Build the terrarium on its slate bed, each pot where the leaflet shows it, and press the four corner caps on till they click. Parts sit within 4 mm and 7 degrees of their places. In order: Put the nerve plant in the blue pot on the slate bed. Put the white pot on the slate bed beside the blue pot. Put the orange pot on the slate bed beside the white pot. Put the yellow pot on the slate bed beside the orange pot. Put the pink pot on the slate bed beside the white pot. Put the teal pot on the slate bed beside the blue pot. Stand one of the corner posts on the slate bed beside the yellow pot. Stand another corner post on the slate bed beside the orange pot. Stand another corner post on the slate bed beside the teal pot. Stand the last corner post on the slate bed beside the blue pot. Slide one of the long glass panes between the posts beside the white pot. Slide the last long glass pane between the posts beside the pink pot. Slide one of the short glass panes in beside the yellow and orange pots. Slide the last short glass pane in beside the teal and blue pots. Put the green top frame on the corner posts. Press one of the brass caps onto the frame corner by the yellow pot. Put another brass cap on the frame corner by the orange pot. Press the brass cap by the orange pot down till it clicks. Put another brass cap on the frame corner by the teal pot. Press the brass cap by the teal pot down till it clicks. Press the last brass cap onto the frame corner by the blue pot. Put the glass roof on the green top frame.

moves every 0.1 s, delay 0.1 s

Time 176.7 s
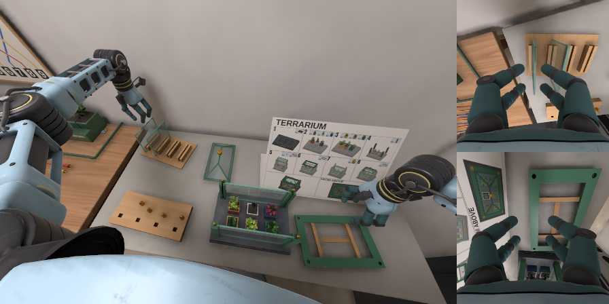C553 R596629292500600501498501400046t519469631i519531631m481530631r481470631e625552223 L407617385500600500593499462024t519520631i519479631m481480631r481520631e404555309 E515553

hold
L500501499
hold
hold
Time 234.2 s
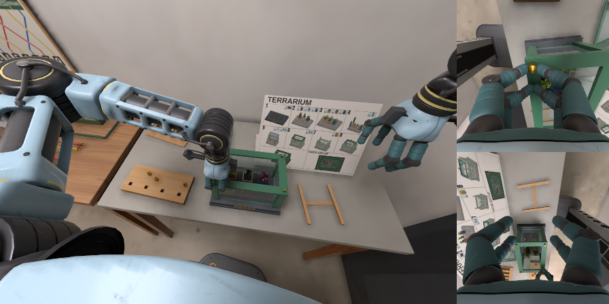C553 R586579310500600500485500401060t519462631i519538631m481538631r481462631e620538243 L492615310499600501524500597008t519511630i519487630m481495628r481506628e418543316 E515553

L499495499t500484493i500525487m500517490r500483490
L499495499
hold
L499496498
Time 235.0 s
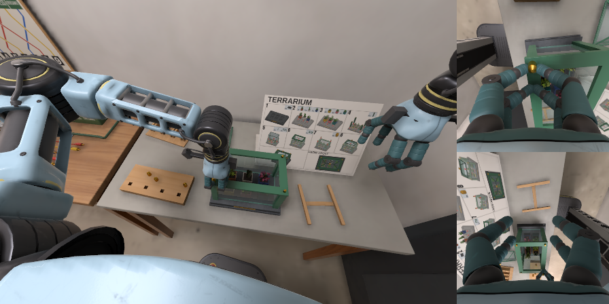C553 R586579309500600500485500401060t519462631i519538631m481538631r481462631e620538242 L491614309500600500524500597009t519511630i519487630m481495628r481506628e417543315 E515553

Li500523489r500486492
hold
Li500522490m500514493r500486493
Lt500490496i500517493m500511495r500490495
L499501499t500496499i500506498m500504499r500497499
L499500499t500501500i500499500m500499500r500501500
L499488499t500503500i500497500m500497500r500503500
L497475500t500505500i500495500m500495500r500504500
L484472504t500510500i500491499m500487501r500511501
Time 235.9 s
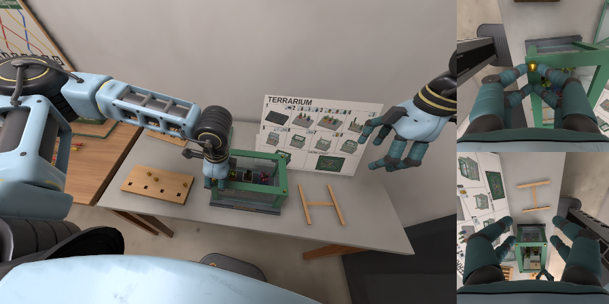C553 R586579309500600500485500401060t519462631i519538631m481538631r481462631e620538242 L491613309500600500524500597013t519514631i519485631m481493629r481508629e417542315 E515553

L469478509t500508500i500493500m500487502r500512502
L452495513i500496500m500489502r500510502
L442509517500501501500r500506501e450509468
L437521517
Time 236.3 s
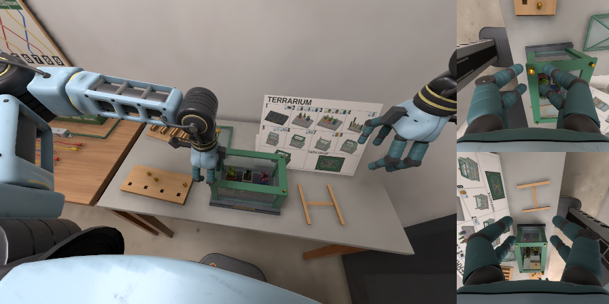C553 R586579309500600500485500401060t519462631i519538631m481538631r481462631e620538242 L483605312501600500524499597029t519523631i519477631m481481631r481519630e406541310 E515553

L437525518r500502500
L438527517m500499500
L438527518
L438528518
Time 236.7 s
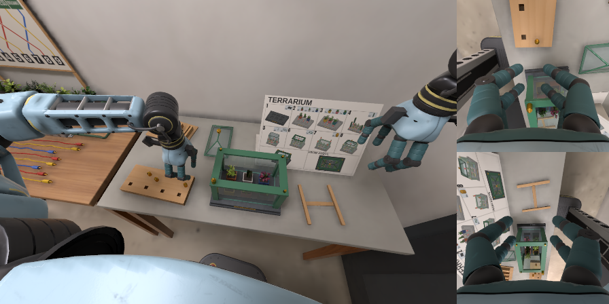C553 R586579309500600500485500401060t519462631i519538631m481538631r481462631e620538242 L462613319501600500525500597030t519523631i519477631m481478631r481522631e389547295 E515553

L438529517
L440533516
L445536515
L460537511
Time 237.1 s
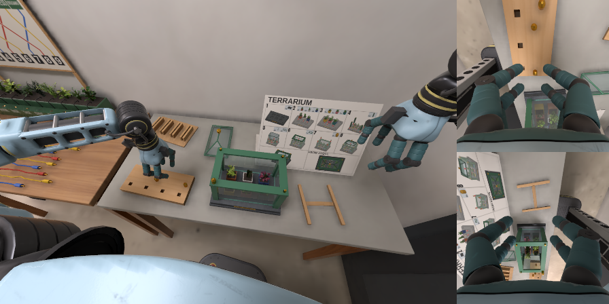C553 R586579309500600500485500401060t519462631i519538631m481538631r481462631e621538242 L441623325501600500525500597030t519523631i519477631m481477631r481522631e380552281 E515553

L475533506
L489523502
hold
L499504499
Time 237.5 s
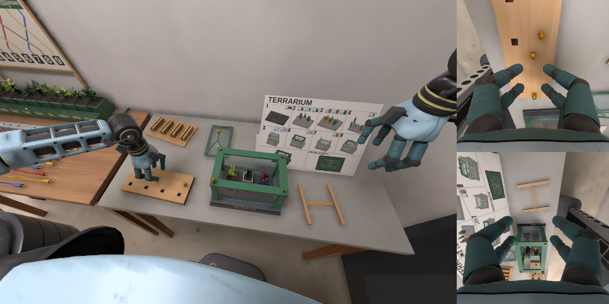C553 R586579309500600500485500401060t519462631i519538631m481538631r481462631e621538242 L430635329500600500525500597030t519523631i519477631m481477631r481522631e379554278 E515553

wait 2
L500500499
hold
L500500499
L500500499
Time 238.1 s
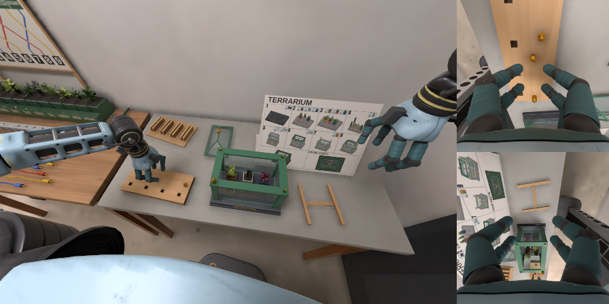C553 R586579309500600500485500401060t519462631i519538631m481538631r481462631e620538242 L430636329500600500525500597030t519523631i519477631m481477631r481522631e379554278 E515553

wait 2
L500509499
L501519499500500499500
L501526498
L501527498
